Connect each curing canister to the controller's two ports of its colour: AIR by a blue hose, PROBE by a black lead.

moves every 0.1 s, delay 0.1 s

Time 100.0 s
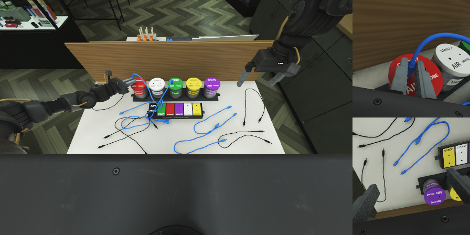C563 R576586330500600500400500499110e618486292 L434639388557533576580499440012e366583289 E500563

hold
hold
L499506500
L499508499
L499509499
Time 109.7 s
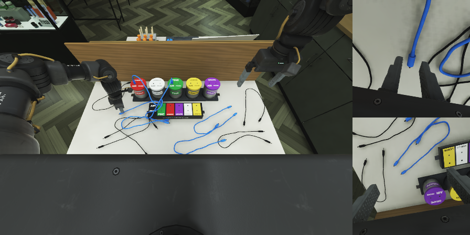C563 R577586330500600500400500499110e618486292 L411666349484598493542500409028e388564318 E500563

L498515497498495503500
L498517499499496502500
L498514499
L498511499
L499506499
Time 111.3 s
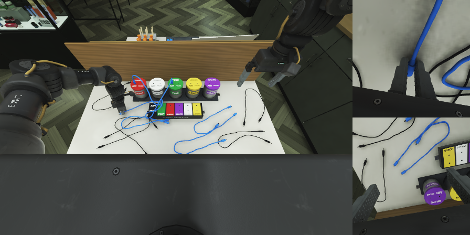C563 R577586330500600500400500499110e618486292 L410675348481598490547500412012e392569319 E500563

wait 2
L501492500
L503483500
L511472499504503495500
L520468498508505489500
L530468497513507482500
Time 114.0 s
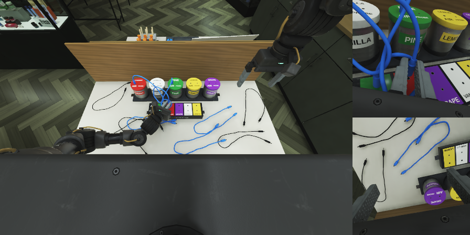C563 R577586330500600500400500499110e618486292 L490655357538531587592500460012e402622284 E500563

hold
hold
hold
hold
L503503500
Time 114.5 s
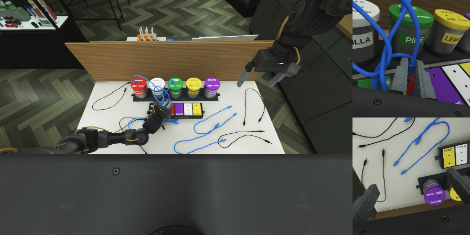C563 R577586330500600500400500499110e618487292 L491655358538530587592500460012e403623284 E500563

L504506499499501501500
L504508499
L503508500
L502508500
L502508500
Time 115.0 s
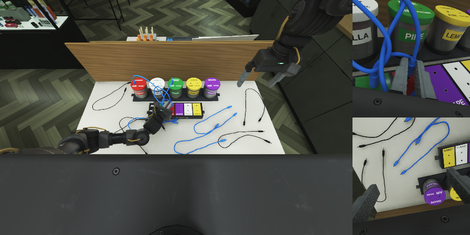C563 R577586330500600500400500499110e618487292 L491658358538531587592501460012e404623284 E500563

L502507499
L502507499
hold
hold
hold
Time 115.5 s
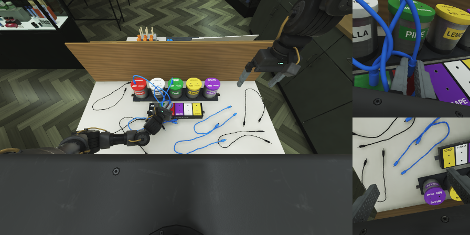C563 R577586330500600500400500499110e618487293 L491659358538530588592501460012e405624284 E500563

L502508500
L502510500
L502511500
L501512500
L501512500
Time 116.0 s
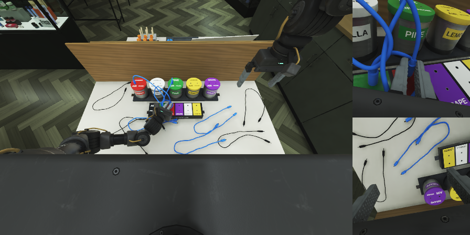C563 R577586330500600501400500499110e618487293 L491659359538528588592500460012e405624284 E500563

hold
hold
L501505500
L501498500
L501497499
L500497498
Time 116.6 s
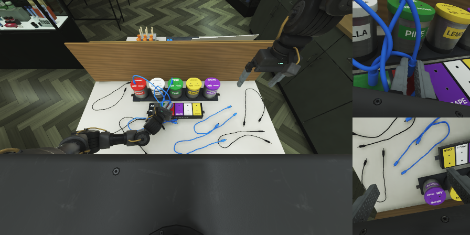C563 R577586330500600500400500499110e618486292 L491658357538531587592501460012e404623283 E500563

hold
hold
L502504500
L502506500
L501507500
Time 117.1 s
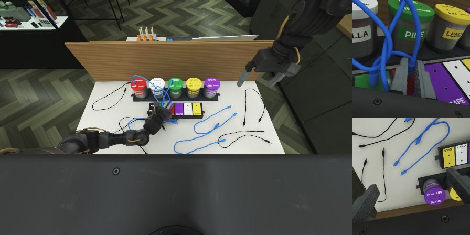C563 R577586330500600500400500499110e618486292 L491659357538531587592501460012e404624283 E500563

L501506499
L501506499
hold
hold
hold
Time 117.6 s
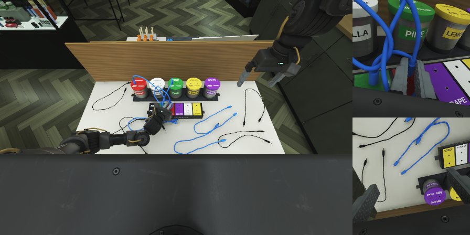C563 R577586330500600500400500499110e618487292 L491659358538530588592501460012e405624283 E500563

L501508499
L501510499
L501512499
L501513499
hold
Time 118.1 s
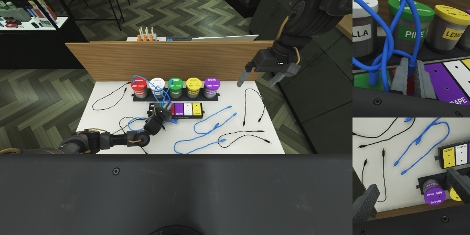C563 R577586330500600500400500499110e618487293 L491659358538528588592500460012e405624283 E500563

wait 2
L500512499
hold
L500508499
L500501499
L501497500
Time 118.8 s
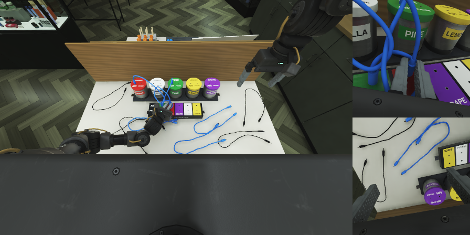C563 R577586330500600500400500499110e618487292 L491659358538530588592500460012e405624283 E500563

L501496501
L501496501
L502500500
L503503501
L503505501
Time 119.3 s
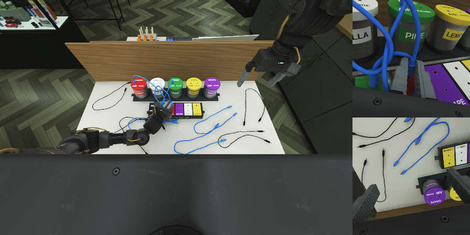C563 R577586330500600500400500499110e618486292 L491658358538531587592501460012e405623284 E500563

L502506500
L502506499
L502506499
hold
hold
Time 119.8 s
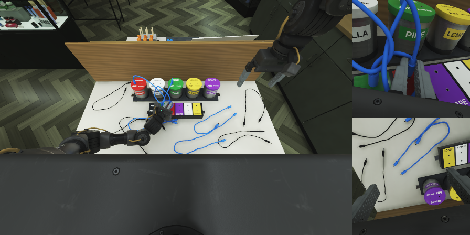C563 R577586330500600500400500499110e618487293 L491659359538530588592501460012e405624284 E500563

L502506500
hold
hold
L502508500
L502510500
L502511500
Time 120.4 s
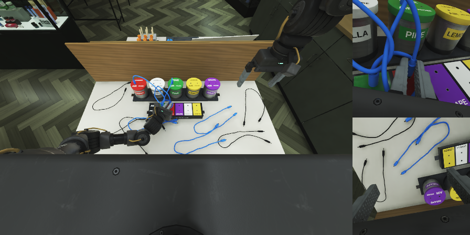C563 R577586330500600500400500499110e618487293 L491659359538529588592500460012e405624284 E500563

L502513500
hold
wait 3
L502511500
L501509499
L500507499
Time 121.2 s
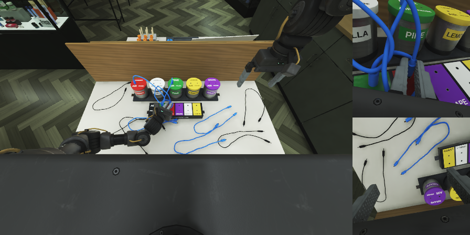C563 R577586330500600500400500499110e618487293 L491659359538528588592500460012e405624284 E500563

L500505499
hold
hold
L499504500
hold
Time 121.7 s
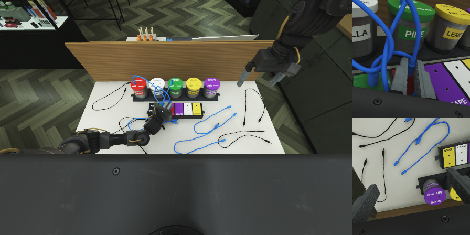C563 R577586330500600500400500499110e618486292 L491659358538530587592500460012e405624283 E500563

L500505500
hold
hold
L500505499
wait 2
L499505498
L498505498
L498505499
hold
L497505500
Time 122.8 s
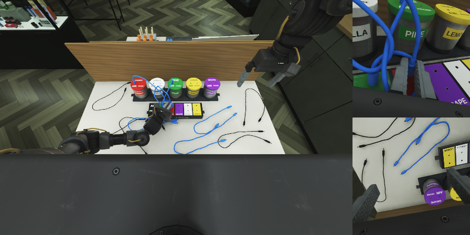C563 R577586330500600500400500499110e618486292 L491659358539530587591500460012e404624283 E500563

hold
L497505501
L497505502
hold
L498505503
L499505503
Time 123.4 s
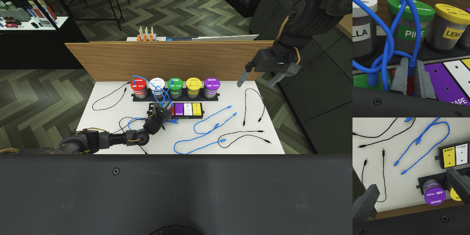C563 R577586330500600500400500499110e618487293 L491659358539530587591500459012e404624284 E500563

hold
L499505503
L500505503
L501504503
L501504502
L501505501
hold
L502504500
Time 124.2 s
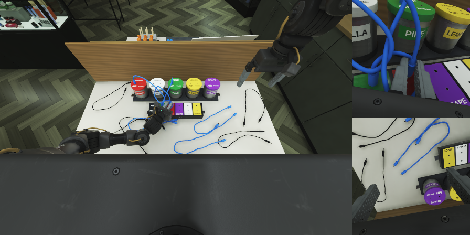C563 R577586330500600500400500499110e618487293 L491659358538530587592500460012e405624283 E500563

L501504500
L500504499
L500504498
hold
L499505498
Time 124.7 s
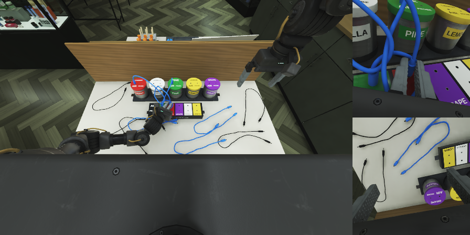C563 R577586330500600500400500499110e618486292 L491659358538530587592500460012e405624283 E500563

L498505497
L497505497
L497505498
L496505498
L495505498
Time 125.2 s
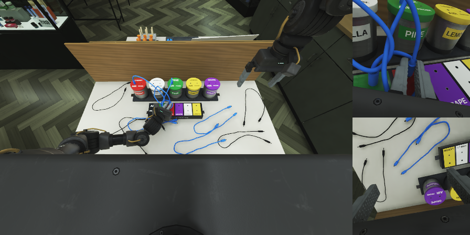C563 R577586330500600500400500499110e618486292 L491659358539529587591500459012e404624283 E500563

L494505499
L494505500
L494506501
hold
L493505502
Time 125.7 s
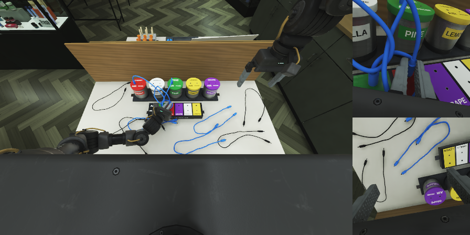C563 R576586330500600500400500499110e617487293 L491659358540529587591499459012e403624283 E500563

L493506504
L494506504
L496505504499500502500
L497505503499502502500
L499505502499503502500
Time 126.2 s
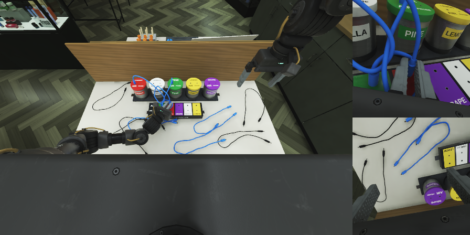C563 R577586330500600500400500499110e618487293 L491659358542530586590498457012e402623284 E500563

L500505500500504502500
L501505499500503502500
L502505498499502502500
hold
L502505498
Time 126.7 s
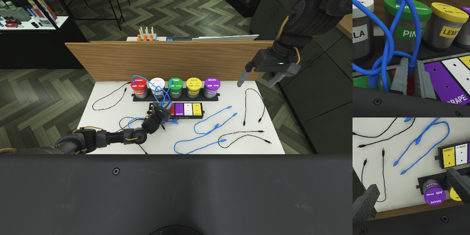C563 R577586330500600500400500499110e618487292 L492659358544530585589500454012e402622284 E500563

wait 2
L503505498
L505505498
hold
L504504497
L502504497
